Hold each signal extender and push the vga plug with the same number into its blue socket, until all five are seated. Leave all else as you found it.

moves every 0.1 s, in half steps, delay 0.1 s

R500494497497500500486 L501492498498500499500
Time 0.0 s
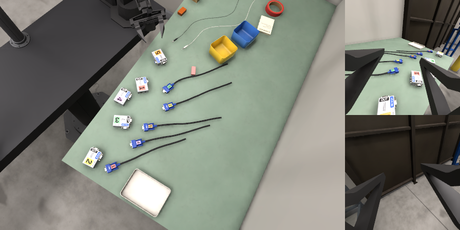C570 R346717211556511418420482443066 L495701400527508404405520475066

R506490499494498501500 L501492496500502497500
R512484501493492502500 L502494491501504496500
R534478508490480507500 L496492482502510487500
R560472520484466511500 L489492472507516478500
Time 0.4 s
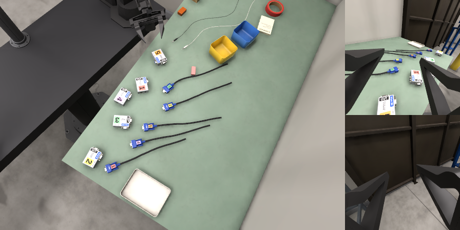C570 R348716212559511420422480441052 L494701399525510404405521478066

R591468532477448518500 L477492460511528466500
R616466549472432524500 L464496451516540455500
R629468558466422529500 L461500446519548447500
R633472566461418533500 L459504445520552440500
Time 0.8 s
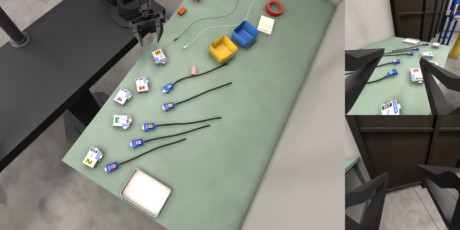C570 R361714217577511437443468424052 L490702394512513402408539494066

R629474571456416532500 L459506445519556434500
R628476576452414531500 L458508446517558433500
R624482578450416530500 L458510449516558432500
R619492578449416529500 L460512450513560432500
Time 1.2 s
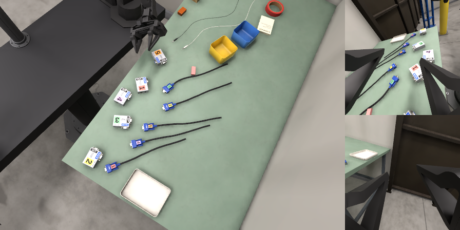C570 R384712231596519481495442418052 L483704385486527405434569529066

R616498579445418527500 L462514454510560430500
R612500578444418525500 L466514455507560430500
R610502577442420521500 L469516457504560431500
R608502573437420518500 L471516456503562432500
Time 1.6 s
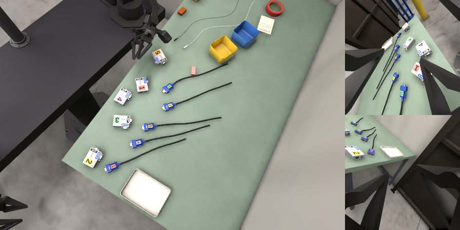C570 R400712243594532513533427441052 L477707379470539413471583548066

R606504572433422513500 L472518457503562432500
R607504570430422510500 L472520457500562433500
R609506571430424507500 L475522456497562433500
R612508571429426502500 L477524458495564434500
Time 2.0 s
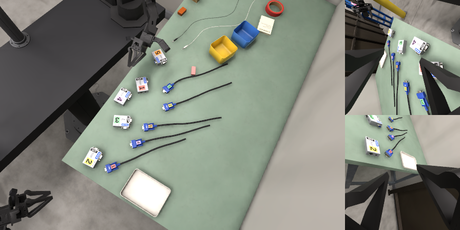C570 R419715257576551539557418495052 L471713373458556429525583550066

R615512573427428498500 L479524457495564434500
R618514573428430493500 L481524456492564434500
R619516574426432489500 L482524454492564434500
R624518575426434485500 L483524452491564436500
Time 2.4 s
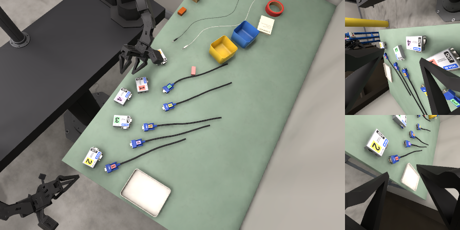C570 R434718267561566544551425542052 L468717368457568441563569535066

R628518576426436482500 L483524450489564437500
R632516578427438478500 L483524450488564436500
R634514582427440473500 L483524450487566438500
R637514584428440469500 L484524448487566438500
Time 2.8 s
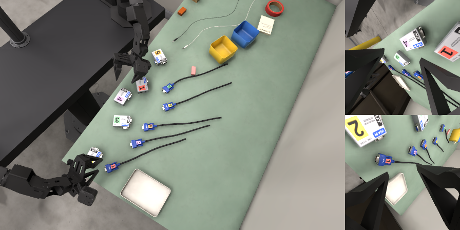C570 R455725281552579534520451585052 L464724361465582454592540500066

R634514587431444466500 L485524449487564440500
R630516587433448465500 L487526448489560444500
R616516582443454465500 L489526452489552452500
R599516574453462470500 L489524457490542463500
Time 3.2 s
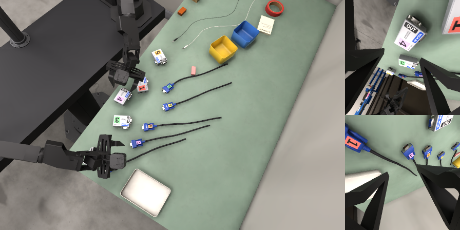C570 R474731296555581521487484598052 L462730355476589461593510466066

R577510555466472475500 L492516464490530473500
R552502534479484482500 L496506472492518484500
R534492515 L498498479
L500490483494504495500
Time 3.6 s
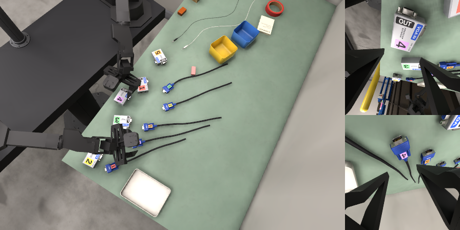C570 R482736303559579516473500596052 L460734352481591462589499454066

hold
hold
R513476502 L498488486
R511486508499496492500 L496498489497500500500
R508500516498494493500 L492512491
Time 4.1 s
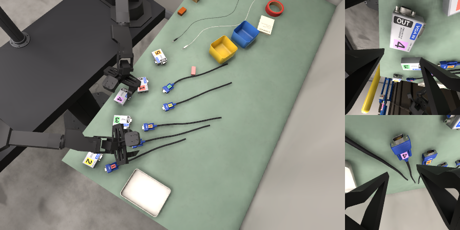C570 R483736303560579516473501596052 L461735352482591462588498453066

R512516524496490492500 L487530490498500503500
R513530530496488492500 L483544490
R516534529497488490500 L484552491499502502500
R517528520 L488548493
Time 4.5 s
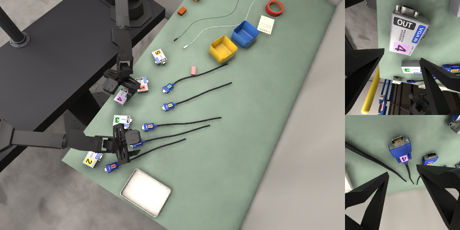C570 R484740305561578517469503595052 L459739351481591462588499453066

R516514512 L490532493
R516498505 L495516494
R516484505500500493500
hold
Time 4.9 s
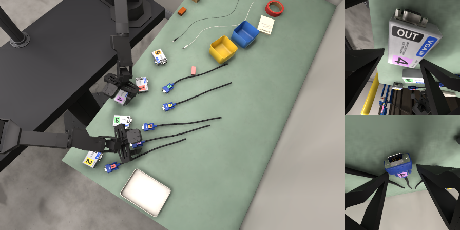C570 R484747307561577518466504594052 L458747350480591463588500452066

hold
R514480505499500494460 L498494496497500500460
R514480505499500494460 L498494496497500500460
R514480505499500494460 L498494496497500500460
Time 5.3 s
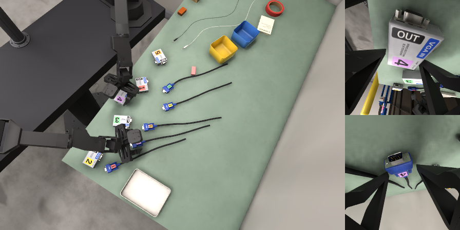C570 R485747307561577518466505594035 L458747350480591463588500452049

R511478506501498496490 L498496496498500499490
R511478506501498496490 L498496496498500499490
R511478506501498496490 L498496496498500499490
hold
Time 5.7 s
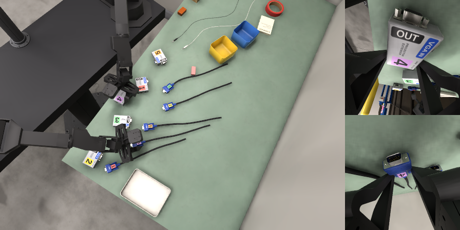C570 R485747307561577518466505594030 L458747350480591463588500453049

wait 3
R516450505500500490500
R521420506502500487500 L499492494497500500500
R524392505 L500474487493500500500
R526358505502498484500 L500454480490500500500
R528314503503498482500 L501440478
R523284502 L503428480489498502500
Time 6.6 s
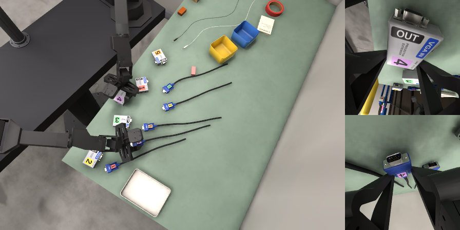C570 R485742307561577519466504594030 L458747350480591463588500453049

R516266502505500484500 L504414488488496503500
R505260504508502483500 L504404498489492504500
R490280517520508487500 L506392509488484509500
R474304535533516492500 L504382521488478513500
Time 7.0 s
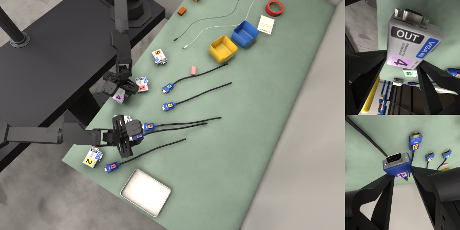C570 R487720308562576521465503594030 L458740350480590461589500454049

R464336555554524498500 L503374527484472518500
R458360576570530503500 L501368528483466522500
R453384590581532508500 L501366528480460527500
R452402591588536516500 L504364525479458532500
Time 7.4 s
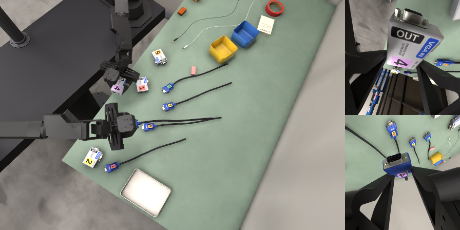C570 R481699316563570533481473594030 L458723355478586453595508470049

R451408586591538518500 L503364520477456535500
R453410577590540522500 L503362512474456538500
R454412568591540525500 L501356506471456539500
R456416562590540530500 L502350497469458542500
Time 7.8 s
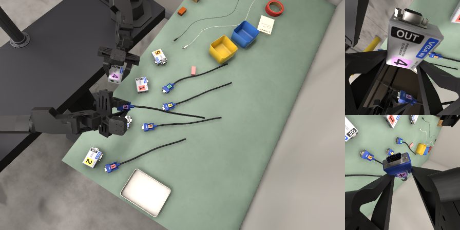C570 R474693329562560550509430571030 L458705358475576440596525492049

R457422555588540533500 L501348488469460545500
R457426548587540534500 L502350481471462546500
R456432542586540539500 L503348470471464549500
R458436536585540540500 L501344458471466549500
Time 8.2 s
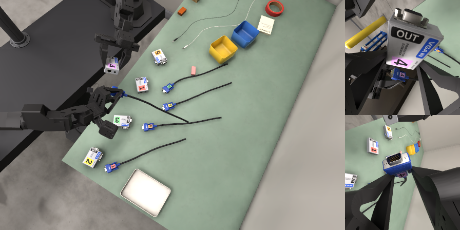C570 R468688338563548561540412526030 L458687357473562427587548509049

R459442529584542545500 L502356447475468551500
R460448523581542545500 L502370437479470552500
R461456516580542547500 L503380430480476550500
R463462510580540547500 L502394424483480550500
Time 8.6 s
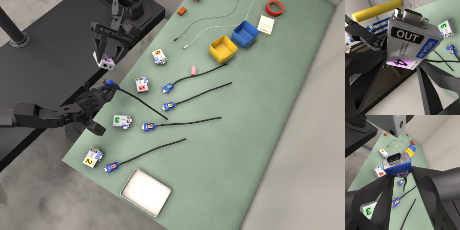C570 R463686342566538565565428475030 L458668349472547416567572518049

R466464505575540546500 L501404426484484545500
R471458506571538543500 L503416430486486539500
R482436511558530533500 L503436440487488530500
R490412520546522519500 L503450450489492522500
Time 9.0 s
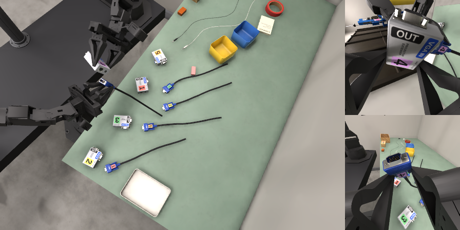C570 R459687343570532563571467437030 L458657338469536412546587519049

R499400522531514505500 L500464463490494513500
R504394521518508493500 L497472473
R504402515 L496476485494498505500
R501416508
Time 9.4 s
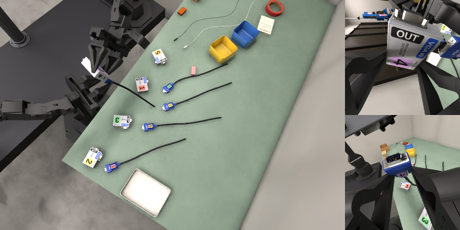C570 R459680346573529562568485428030 L458656332470532410539590519049

R498428506504500488500
R498436503 L498474496
hold
hold
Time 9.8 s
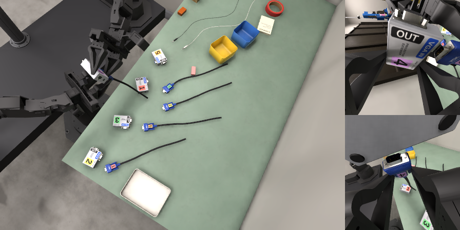C570 R459678347573528562567485427030 L458656331469532410539590519049

hold
R489446502500504490500
R484446501497506488500
R479442502496506489500
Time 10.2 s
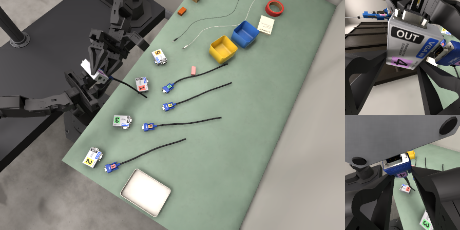C570 R459677347574528560566484427030 L458656331469532410538590519049

R479446502497504490500
hold
hold
hold
